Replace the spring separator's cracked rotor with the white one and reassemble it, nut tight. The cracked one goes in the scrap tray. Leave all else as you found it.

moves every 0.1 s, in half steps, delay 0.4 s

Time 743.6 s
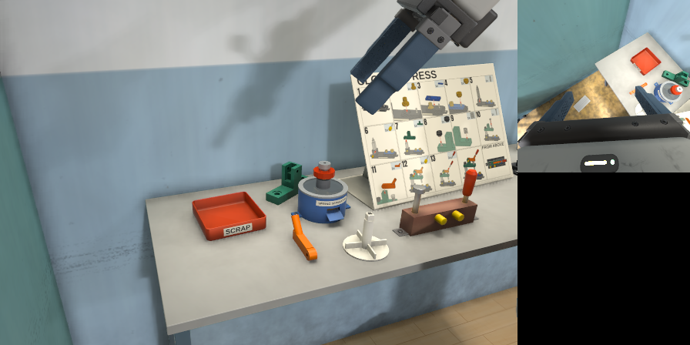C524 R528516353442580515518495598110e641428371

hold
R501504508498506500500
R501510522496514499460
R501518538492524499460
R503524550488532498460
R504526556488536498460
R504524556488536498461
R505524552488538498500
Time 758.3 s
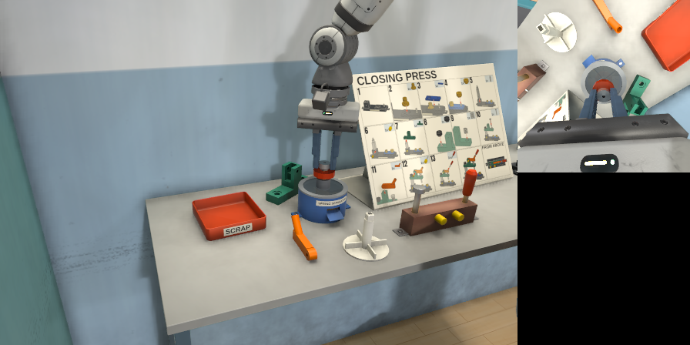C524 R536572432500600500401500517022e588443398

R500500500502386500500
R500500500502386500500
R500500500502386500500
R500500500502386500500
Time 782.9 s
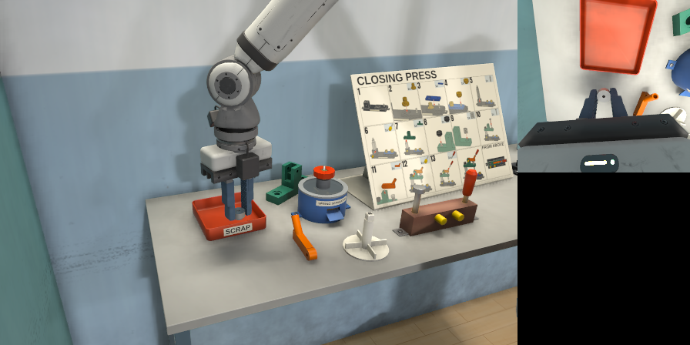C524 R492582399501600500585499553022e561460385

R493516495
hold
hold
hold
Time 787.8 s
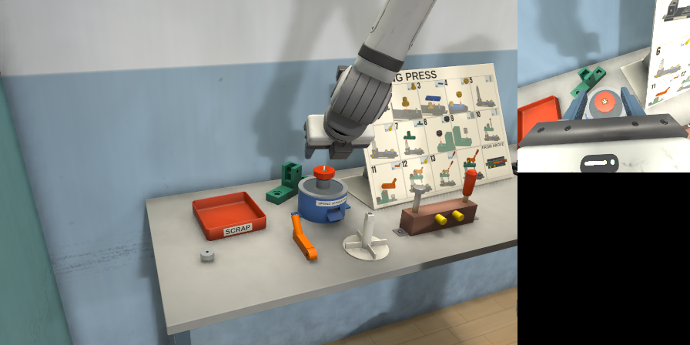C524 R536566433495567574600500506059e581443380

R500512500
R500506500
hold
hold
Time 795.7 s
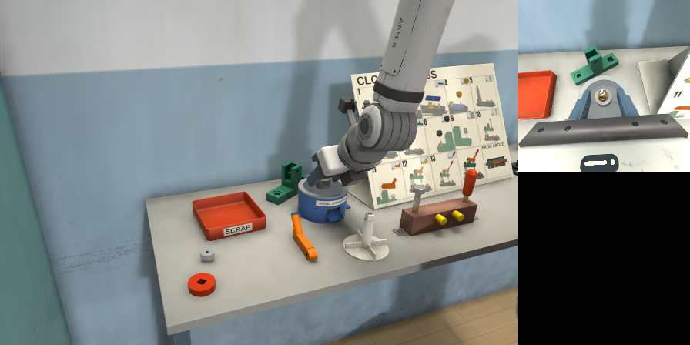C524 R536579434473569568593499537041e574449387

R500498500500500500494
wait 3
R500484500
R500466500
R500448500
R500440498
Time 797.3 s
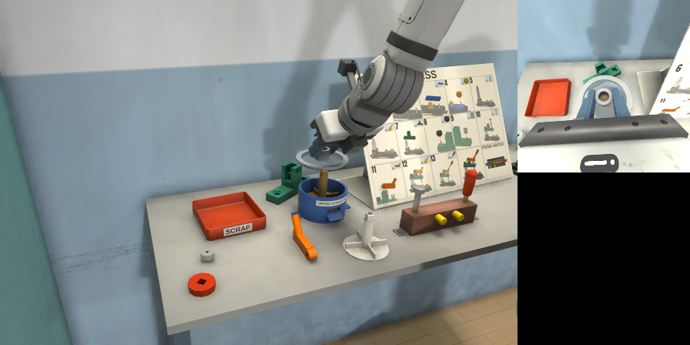C524 R532562429471569567592500540028e589438381

R431524415498484500500
R431532417498484500500
R439550424498486502500
R448568437500488502500
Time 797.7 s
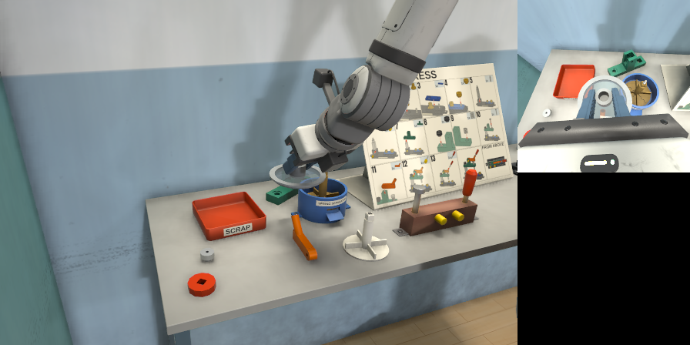C524 R518564412465568564587499549028e582441373

R465578456500490500500
R480576475
R490560489
R495542497
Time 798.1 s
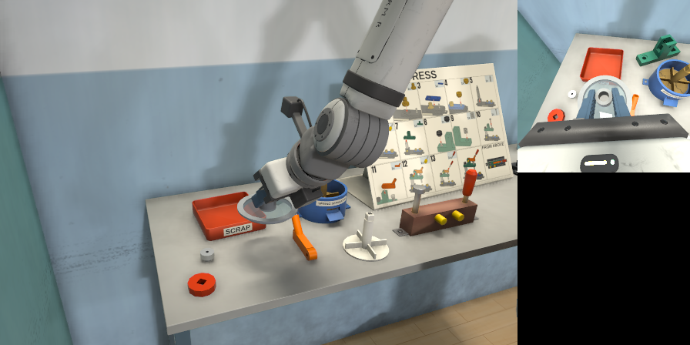C524 R504573395458569560582500557028e572448365

R500520500
hold
hold
hold
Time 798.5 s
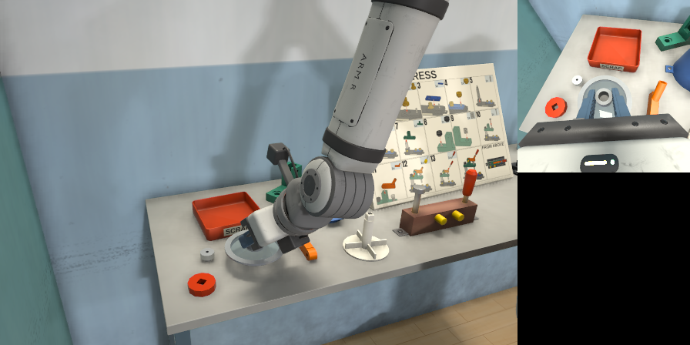C524 R500587391457569558580500560028e560459360

hold
R500510500
R500518500
R500518500
R502508500
hold
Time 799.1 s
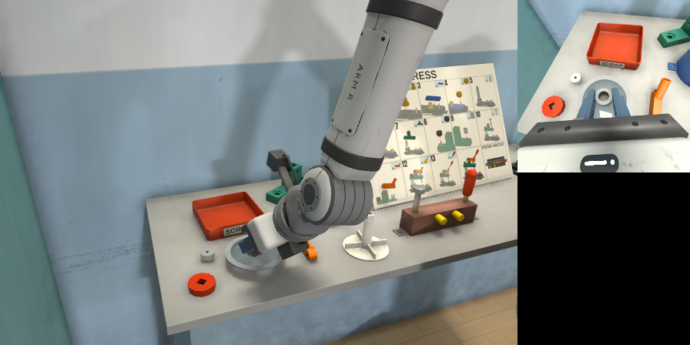C524 R500589391456569558580500560028e558461360

R500500500
hold
hold
R500500500500500500518
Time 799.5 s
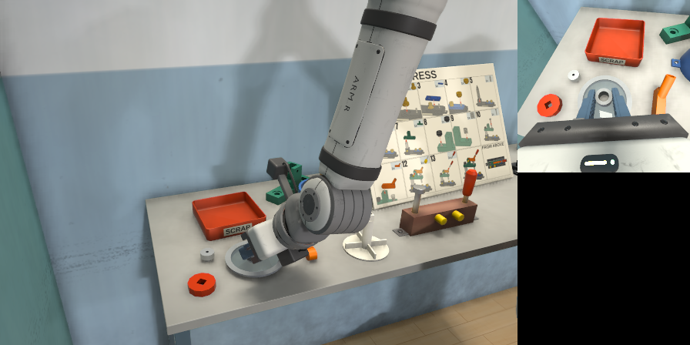C524 R500592391456569558580500560028e556464360

hold
hold
hold
hold
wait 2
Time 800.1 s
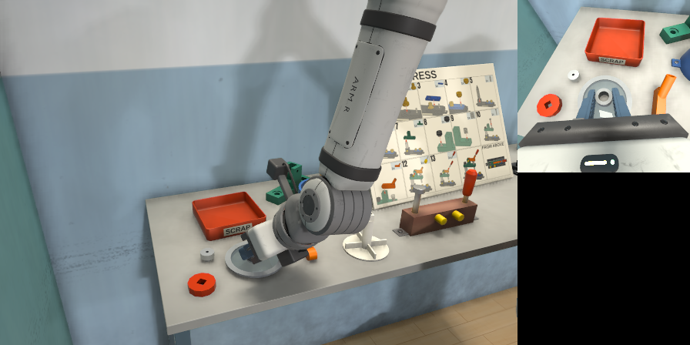C524 R500592391457569558580500560033e556464360

hold
R500484500
R502466500
R507446505
R512436516500502500488
R530434538500506500500
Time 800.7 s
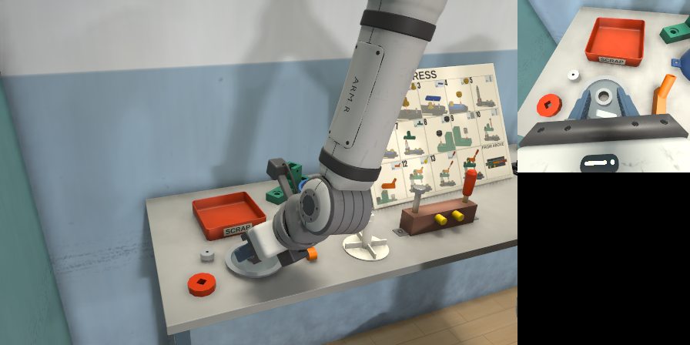C524 R500592391457569558580500560046e556464360

R547440558500510500500
R561452574502514502500
R566462581502516502500
R567470583502516500500
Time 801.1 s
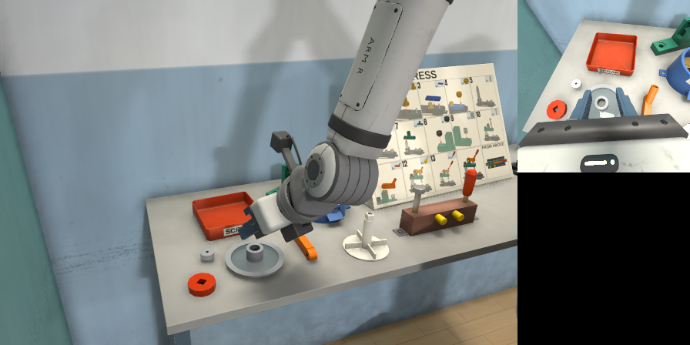C524 R502581393457569559580500559038e563456362

R567474583502516500500
R569476583502514500500
R569478583502514500500
R563484576502514502500
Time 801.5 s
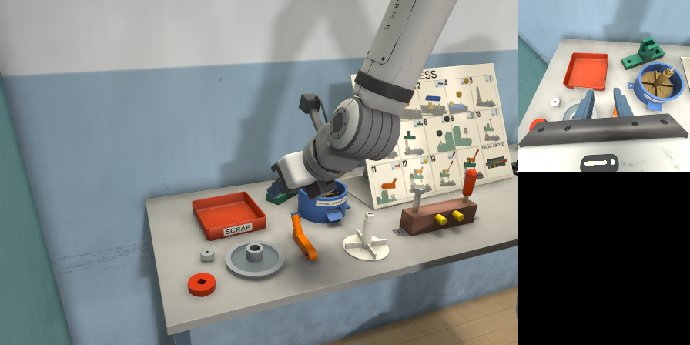C524 R515571408462568563586500551034e573447369

R554498565502514502500
R535518544
R520536523
R507546509500502498500
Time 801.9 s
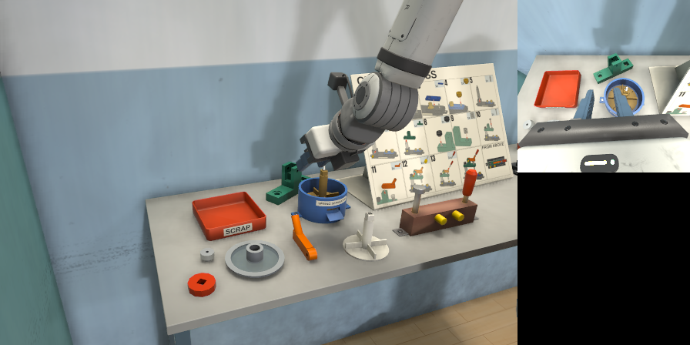C524 R529566426469567567591500542034e582441378

R502550502
R498544500
R500536498500500500476
R500520500
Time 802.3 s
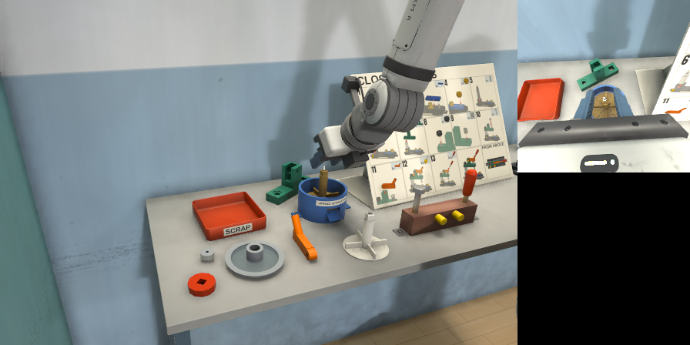C524 R536571434472567569593500538034e582443384

R500508500
hold
hold
hold
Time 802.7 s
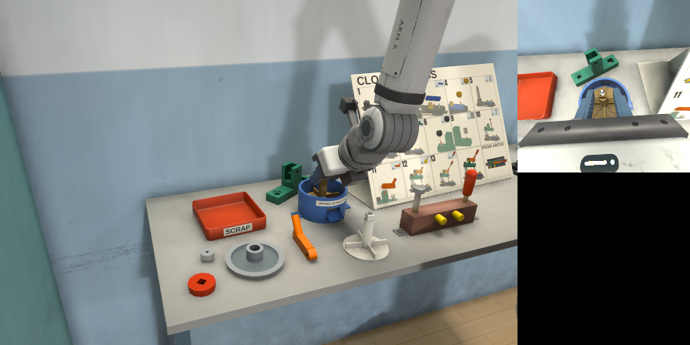C524 R536579434473567569593500537028e573449387

R502500500500500500494
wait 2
R502484500
R502466500
R502448500
R502440500
R502434500
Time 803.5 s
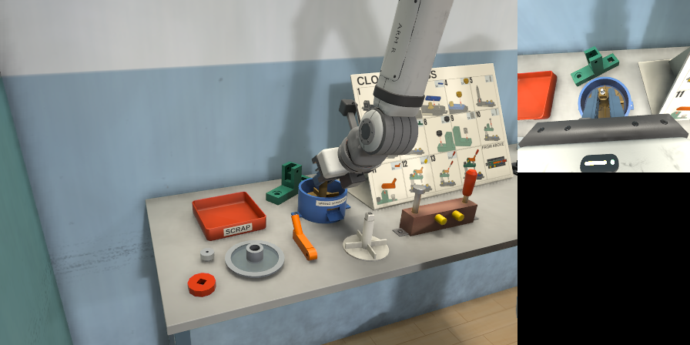C524 R536580434472567569593500537016e572450387

R502434498
R500436500
R496440499
R475456496
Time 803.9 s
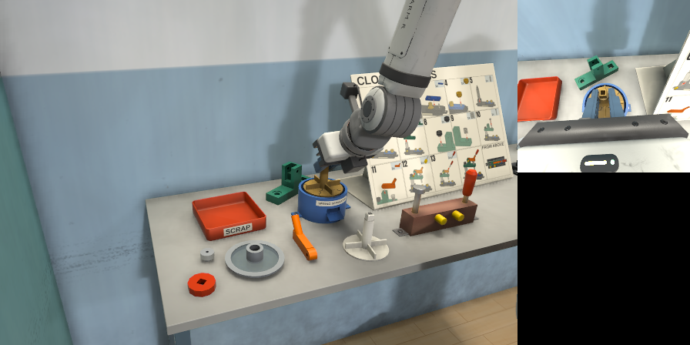C524 R536571434472567569593500537016e581443384

R452478489502498502500
R423502485502496500500
R406516481500496500500
R398526478500496500500
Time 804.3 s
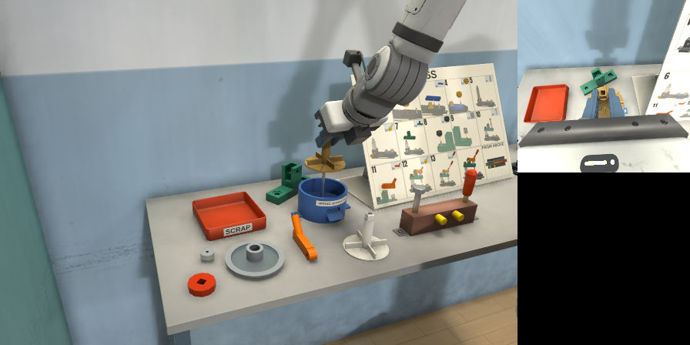C524 R536557434473567569593500537016e594436380

R396530477500496502500
R396534479500494502500
R398538478
R410540481500496500500
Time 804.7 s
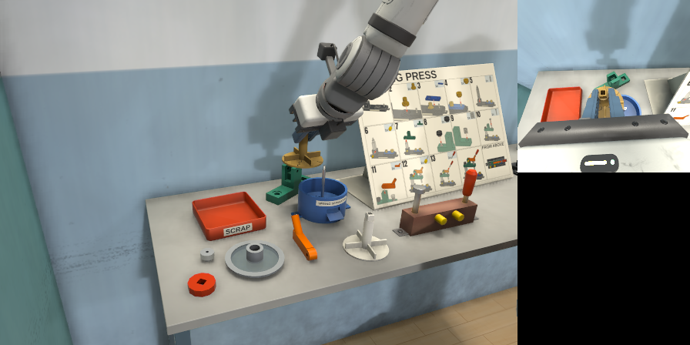C524 R521556431472567569592499539016e587439379

R427540484500496500500
R452534491
R475528494
R490516497
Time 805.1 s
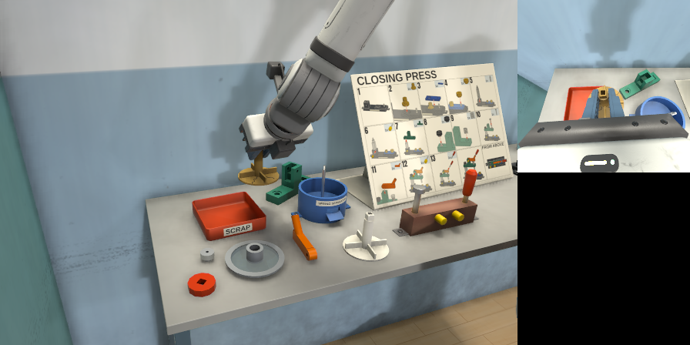C524 R500564426470567568591500541016e571449378

hold
hold
hold
R502500500
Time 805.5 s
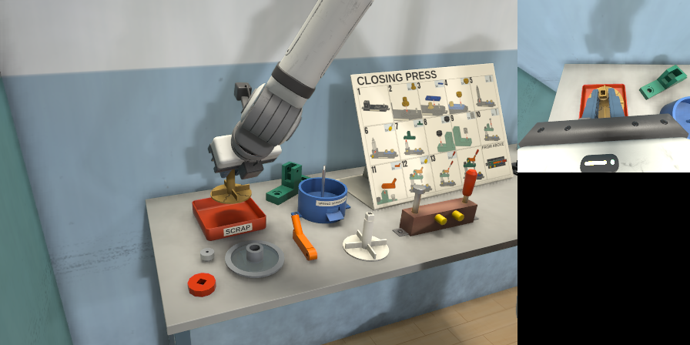C524 R488571424469567568590499543016e562457377

R502502500
R500514500
R500528500
R500542500
R500546500
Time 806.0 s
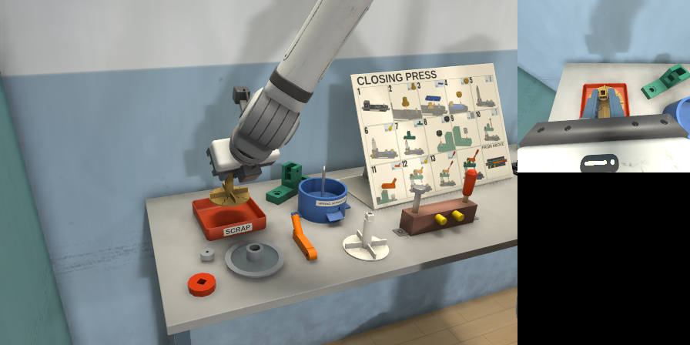C524 R488572424468567568590500543016e561458378

R500542500
R500532500
R502520500
R502510500
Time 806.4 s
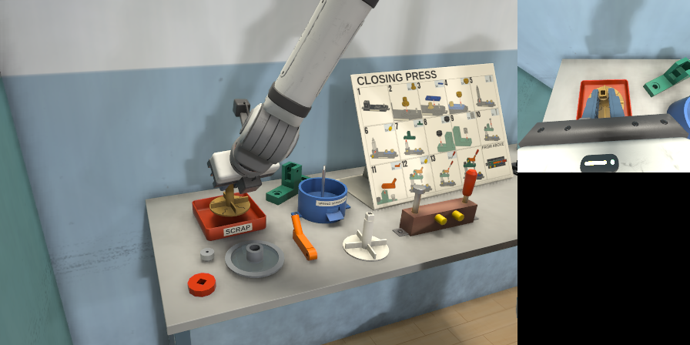C524 R488579424468567568590499543016e558461378

R500502500
R500500500
hold
hold
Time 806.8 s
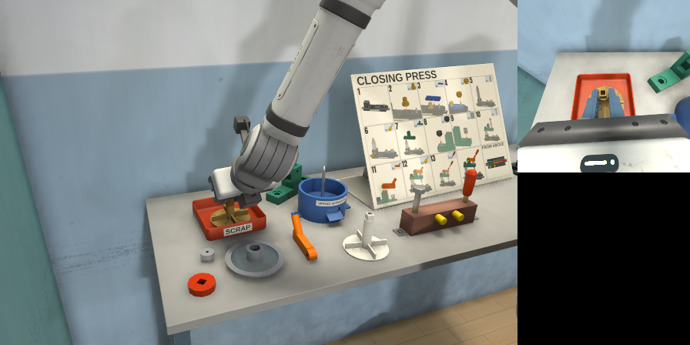C524 R488585424468567568590499543016e554466378

R500500500500500500518
hold
hold
hold
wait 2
